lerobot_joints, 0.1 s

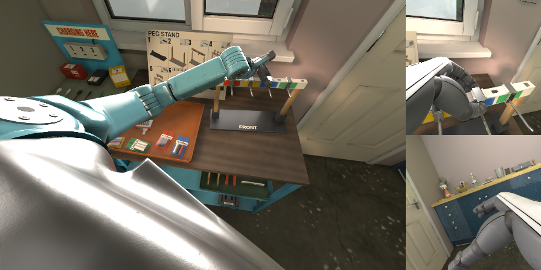R joints -53 13 28 109 40 23 62, 232 -493 100, 93 16 -34, 25 -93 25, 96, tips 15 -12 123, 21 106 124, 4 106 125. L joints 50 30 -41 90 24 -57 93, 660 163 228, 41 -62 -67, -82 -57 2, 25, tips 15 -26 124, 21 -66 125, 4 -67 125. Torso joints 358. Base. Head 38 55. Camera 108 44 603, 45 35 -82, 62 -79 0
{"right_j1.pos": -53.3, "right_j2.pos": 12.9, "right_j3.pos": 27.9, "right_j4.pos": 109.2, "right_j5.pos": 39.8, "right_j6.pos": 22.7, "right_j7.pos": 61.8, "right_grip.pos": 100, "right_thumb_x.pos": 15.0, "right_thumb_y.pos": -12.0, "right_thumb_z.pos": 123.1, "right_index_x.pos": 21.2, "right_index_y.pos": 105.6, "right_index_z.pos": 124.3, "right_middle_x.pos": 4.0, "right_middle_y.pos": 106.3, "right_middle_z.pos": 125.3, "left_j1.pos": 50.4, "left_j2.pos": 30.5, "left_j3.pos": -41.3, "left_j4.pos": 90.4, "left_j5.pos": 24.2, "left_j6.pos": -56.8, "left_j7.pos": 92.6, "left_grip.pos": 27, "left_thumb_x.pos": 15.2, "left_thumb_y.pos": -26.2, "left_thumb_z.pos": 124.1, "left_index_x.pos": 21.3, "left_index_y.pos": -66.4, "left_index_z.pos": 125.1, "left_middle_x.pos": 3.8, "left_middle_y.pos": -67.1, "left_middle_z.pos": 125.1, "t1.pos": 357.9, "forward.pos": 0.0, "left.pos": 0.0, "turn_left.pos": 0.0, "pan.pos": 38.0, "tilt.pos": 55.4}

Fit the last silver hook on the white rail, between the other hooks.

{"right_j1.pos": -53.3, "right_j2.pos": 12.9, "right_j3.pos": 28.0, "right_j4.pos": 109.2, "right_j5.pos": 39.9, "right_j6.pos": 22.7, "right_j7.pos": 61.8, "right_grip.pos": 100, "right_thumb_x.pos": 15.0, "right_thumb_y.pos": -12.0, "right_thumb_z.pos": 123.1, "right_index_x.pos": 21.2, "right_index_y.pos": 105.6, "right_index_z.pos": 124.3, "right_middle_x.pos": 4.0, "right_middle_y.pos": 106.3, "right_middle_z.pos": 125.3, "left_j1.pos": 50.4, "left_j2.pos": 30.5, "left_j3.pos": -41.4, "left_j4.pos": 90.4, "left_j5.pos": 24.2, "left_j6.pos": -56.8, "left_j7.pos": 92.6, "left_grip.pos": 30, "left_thumb_x.pos": 15.2, "left_thumb_y.pos": -24.3, "left_thumb_z.pos": 124.3, "left_index_x.pos": 21.2, "left_index_y.pos": -67.3, "left_index_z.pos": 125.1, "left_middle_x.pos": 3.8, "left_middle_y.pos": -68.5, "left_middle_z.pos": 125.0, "t1.pos": 357.8, "forward.pos": 0.0, "left.pos": 0.2, "turn_left.pos": 0.0, "pan.pos": 37.9, "tilt.pos": 55.4}
